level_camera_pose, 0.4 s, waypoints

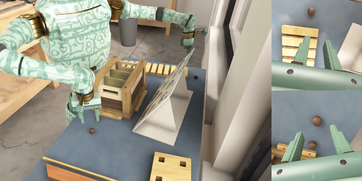R -193 599 595, 0 100 0, -98 0 -20, 52. L 319 529 1038, 19 98 -6, -32 0 -95, 27. Base. Camera 682, 0 60 80, 100 0 0
R452650399500600500402500480052 L580632509519598494468500405027 B500500500

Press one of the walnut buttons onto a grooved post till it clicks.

R451666399500600500402500480044
